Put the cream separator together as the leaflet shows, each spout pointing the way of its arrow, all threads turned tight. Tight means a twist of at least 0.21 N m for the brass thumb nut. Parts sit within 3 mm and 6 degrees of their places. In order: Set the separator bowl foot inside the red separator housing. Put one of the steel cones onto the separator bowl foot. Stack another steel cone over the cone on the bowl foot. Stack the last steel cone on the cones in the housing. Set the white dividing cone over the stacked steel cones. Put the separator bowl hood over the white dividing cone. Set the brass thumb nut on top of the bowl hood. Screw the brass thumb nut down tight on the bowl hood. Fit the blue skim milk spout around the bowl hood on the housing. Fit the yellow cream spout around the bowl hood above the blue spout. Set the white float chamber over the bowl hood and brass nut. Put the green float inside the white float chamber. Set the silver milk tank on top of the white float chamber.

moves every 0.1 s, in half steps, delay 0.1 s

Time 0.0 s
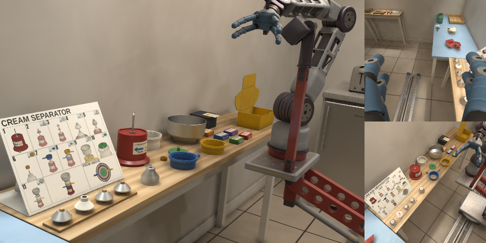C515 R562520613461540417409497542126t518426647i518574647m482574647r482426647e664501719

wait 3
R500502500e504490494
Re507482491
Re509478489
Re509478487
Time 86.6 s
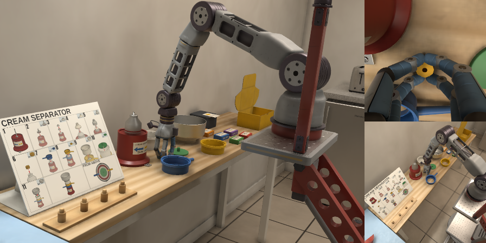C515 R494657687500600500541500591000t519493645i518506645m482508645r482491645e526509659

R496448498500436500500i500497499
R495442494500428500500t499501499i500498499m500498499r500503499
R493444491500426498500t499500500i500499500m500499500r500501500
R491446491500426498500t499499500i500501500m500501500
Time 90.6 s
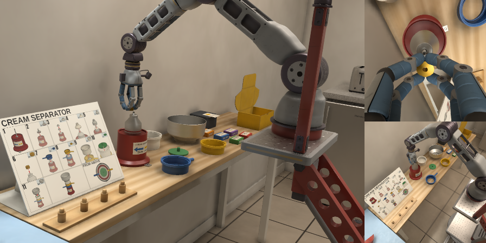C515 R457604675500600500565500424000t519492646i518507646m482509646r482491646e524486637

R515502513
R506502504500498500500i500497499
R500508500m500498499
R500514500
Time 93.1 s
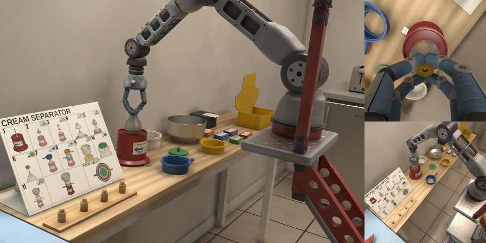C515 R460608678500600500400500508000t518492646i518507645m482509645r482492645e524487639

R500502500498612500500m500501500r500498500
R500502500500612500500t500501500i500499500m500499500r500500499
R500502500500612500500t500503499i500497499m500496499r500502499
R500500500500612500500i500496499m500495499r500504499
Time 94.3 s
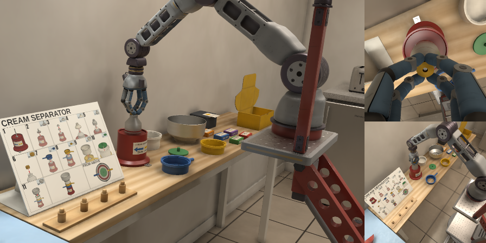C515 R460608678500600500583500556000t519492646i518507645m482509645r482491645e524488639

R500502500500612500500t500497500i500504501m500502501r500496501
R500502500500606500500t500493500i500508501m500506501r500493501
R500502500500568500500t500491500i500511501m500508501r500492501
R500500500500526500500i500510501m500507501r500493501
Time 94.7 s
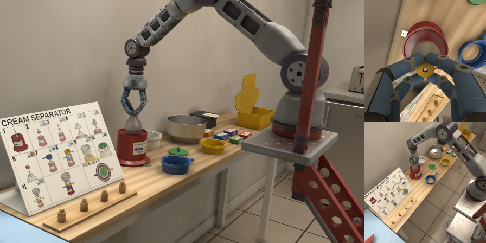C515 R460609678500600500598500479005t519489646i518509646m482511646r482488646e524488639

Ri500507501
R500498500500492500500i500503500m500502500
R500498500500454500500
R500500500500412500500
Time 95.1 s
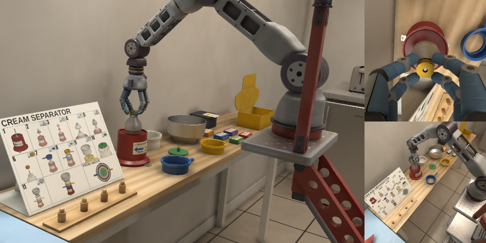C515 R460609678500600500595500470021t519482646i518519647m482518647r482482646e524488639

R500500500500390500500i500499500
R500500500500388500500
R500500500500388500500
R500500500500386500500
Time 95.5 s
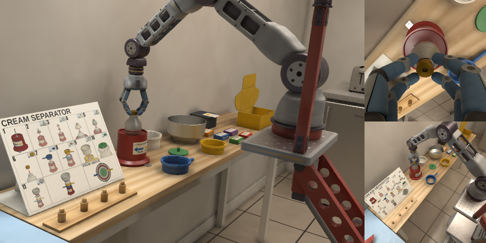C515 R460608678500600500592500540021t519482646i518519646m482518647r482482646e524488639

R500500500500386500500
R500500500500386502500
R500500500500386502500
R500500500500388500500
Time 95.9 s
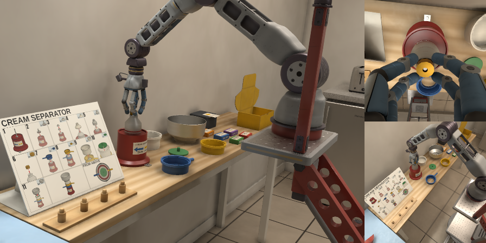C515 R460608678500600500533500595020t519482646i518518646m482518647r482482646e524488639

R500500500502388500500
R500500500500386500500
R500500500500386500500
R498500500500386500500
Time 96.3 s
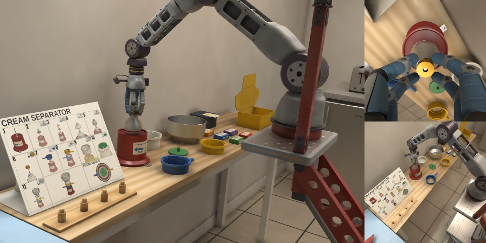C515 R460608678500600500452500588020t519482646i518518646m482518647r482482646e524487639

R500500500502386500500
R500500500502388500500
R500500500500388500500
R500500500500386500500
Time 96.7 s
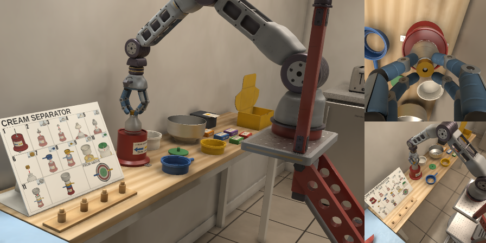C515 R460608678500600500403500524020t519482646i518518646m482518647r482482646e524487639

R500500500500386500500
R500500500500386500500
R500500500500388500500
R500500500502388500500
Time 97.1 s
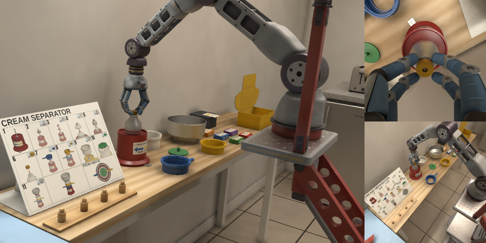C515 R460608678500600500417500445020t519482646i518518646m482518647r482482646e524488639

R500500500502386500500
R500500500502386500500
R500500500500386500500
R500500500500386500500i500499500m500498500r500501500
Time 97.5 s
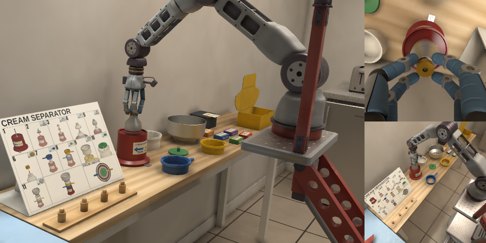C515 R460608678500600500484500401020t519482646i518518646m482518647r482482646e524488639

R500500500500388500500t500504500i500495500m500495500r500505500
R500500500502396500500
R500500500502432500500i500495500m500495500r500505500
Rt500504501i500495500m500495500r500505500
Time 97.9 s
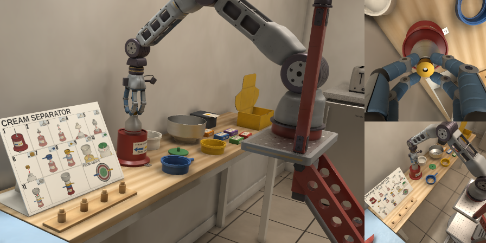C515 R460608678500600500560500420014t519485646i518515646m482515647r482485647e524488639

R500500500500496500500
Rt500502500i500499500m500499500r500501500
Rt500504498i500493498m500493497r500507498
Rt500508496i500488495m500487495r500512495
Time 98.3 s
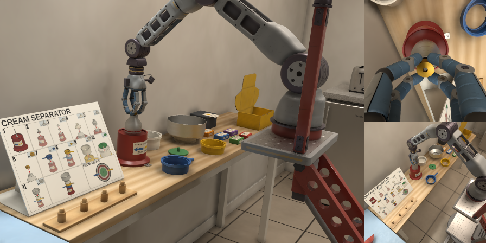C515 R460608678500600500569500428007t519488647i518511647m482511647r482489647e524488639

Rt500508496i500486494m500486494r500513494
Rt500506498i500489496m500490496r500510496
Rt500504499i500491497m500492497r500508497
Rt500503499i500493497m500493497r500507497
R500500500500508500500t499502500i500495498m500495498r500506498
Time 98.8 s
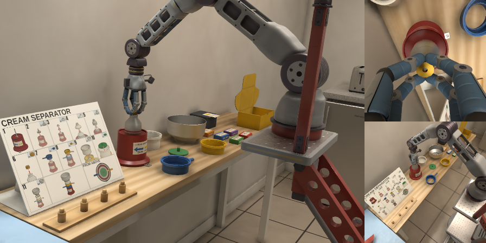C515 R460609678500600500569500428000t519493645i518507646m482506645r482493645e524488639

R500500500500546500500t499501500i500496498m500497499r500504499
R500500500500586500500t499500500i500498499m500499499r500502499
R500500500498608500500i500499499m500499499r500501499
R500500500498614500500t500499500i500500499m500499500
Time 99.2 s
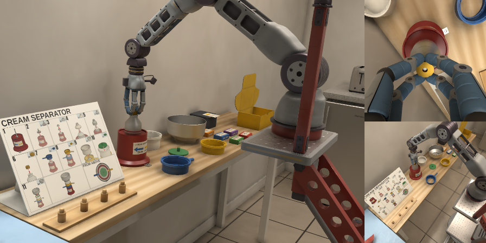C515 R460608678500600500543500410000t519492646i518507646m482507646r482493646e524487639

R500500500500614500500i500501500m500500501r500499500
R500500500500612500500i500499500m500499500r500500501
R500500500500614500500t500501500i500498500m500498499r500502500
R500500500498614500500
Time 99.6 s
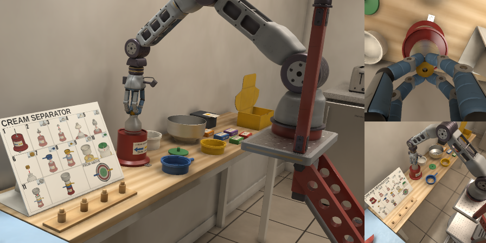C515 R460608678500600500463500407001t519491646i518508646m482508646r482492646e524488639

R500500500498614500500r500501499
R502502500500614500500i500500499m500499499
R500502500500614500500t499500500r500500499
R500500500500612500500i500501500m500499500r500499500
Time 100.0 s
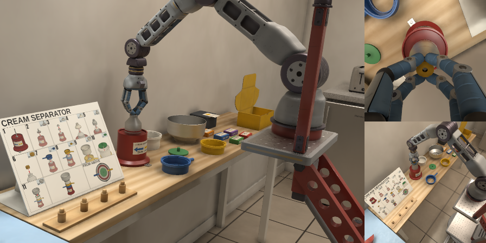C515 R460609678500600500406500465000t519491646i518508646m482508646r482493646e524488639

R500500500498612500500m500500501
R500500500498614500500i500499500m500499500r500501500
R500500500500614500500t500501500
R500500500500614500500
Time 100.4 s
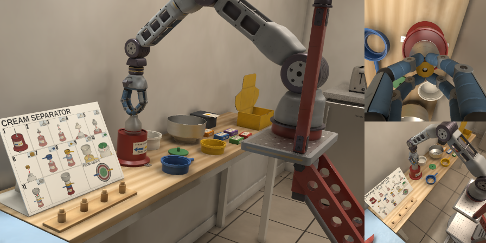C515 R460609678500600499411500546001t518491646i518508646m482508646r482492645e524488640

R500500500500614500500
R500500500500614500500t500499500m500499500r500499500
R500500498500612500500i500501500
R500500500500614500500m500501500
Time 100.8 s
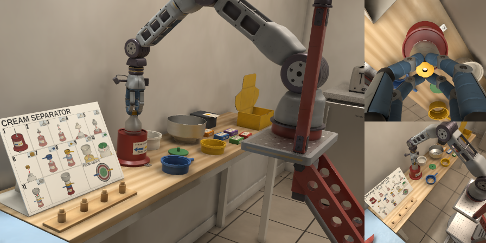C515 R460609678500600500474500596001t519491646i518508646m482508646r482492646e524488639

R500500500500614500500
R500502500500614500500t500501500i500499500m500499499
R500500500500614500500t500502500i500498500m500497499r500502500
R500500500500614500500t500502499i500497499m500496499r500503499
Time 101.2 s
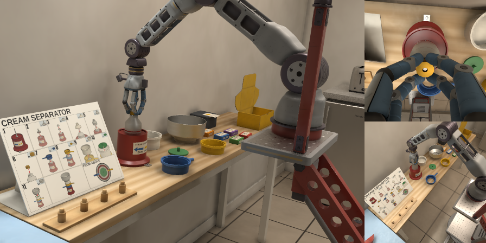C515 R460609678500600500553500585002t519490646i518508646m482509646r482492646e524488639

R500500500500612500500m500497499
R500500500500612500500i500498499m500498499r500501499
R498500500500614500500t500499500i500501500m500501500r500498500
R498500500500606500500t500494501i500507501m500506501r500493501
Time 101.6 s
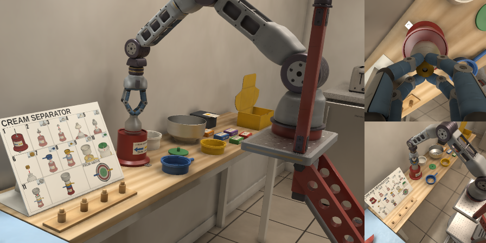C515 R460609678500600500598500518001t519491646i518508646m482508646r482493646e524488639

R500500500500568500500t500491501i500510501m500510501r500490501
R500500500500526500500i500510501m500509501r500490501
Ri500508500m500507500r500492500
R500500500500492500500i500503500m500503500r500497500
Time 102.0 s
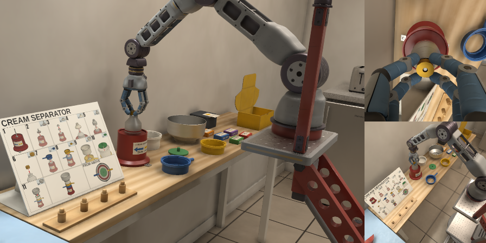C515 R460609678500600500595500468017t519483647i518516647m482516647r482484646e524488639

R502498500500454500500
R500498500500412500500
R500500500500392500500
R500502500500388500500
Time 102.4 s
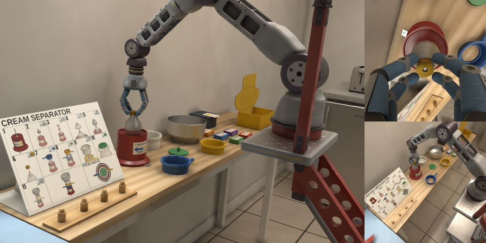C515 R460608678500600500600500500021t519482647i518519647m482519647r482481646e524488639

R500500500500386500500
R500500500500386500500
R500500500500386500500
R500500500500386500500
